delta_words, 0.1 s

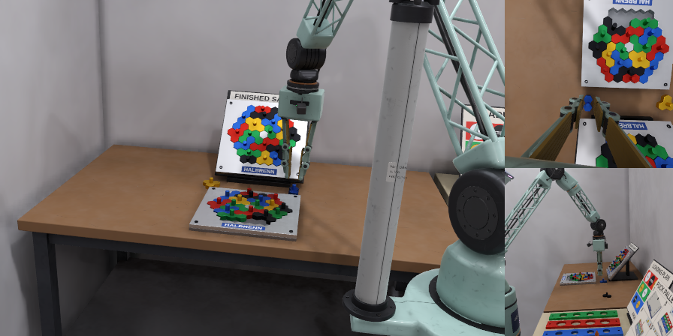R 153 528 1477, -1 100 0, -98 -1 22, 26. Base. Camera 609, 2 34 94, 100 -5 0

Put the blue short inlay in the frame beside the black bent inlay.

R near 1 tipaway 1 B500500500
